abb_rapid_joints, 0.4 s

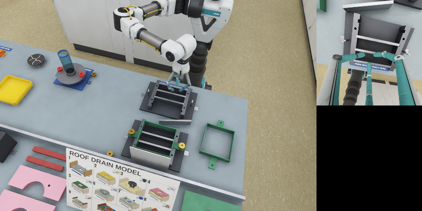R joints 105 36 -89 98 -83 95 -8, 516 -75 947, 1 -1 -100, -32 -95 1, 32, tips 0 -23 199, 19 11 199, -20 11 200. Torso joints 268. Base. Camera 1268 -13 1861, -55 -11 -83, -27 96 5
MoveAbsJ [104.8,35.7,-88.7,98.2,-83.0,95.5,-8.4], vmax, fine, tool0;
g_MoveTo 32.3;
Set_thumb [0.0,-22.8,199.5];
Set_index [19.4,11.3,199.5];
Set_middle [-19.6,11.1,199.5];
Set_torso [267.7];
Set_base [0.0,0.0,0.0];

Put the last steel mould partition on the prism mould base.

MoveAbsJ [103.0,32.1,-86.9,91.5,-84.6,96.7,-55.7], vmax, fine, tool0;
Set_index [19.4,11.4,199.4];
Set_middle [-19.3,10.9,199.5];
Set_base [0.1,-0.2,0.0];
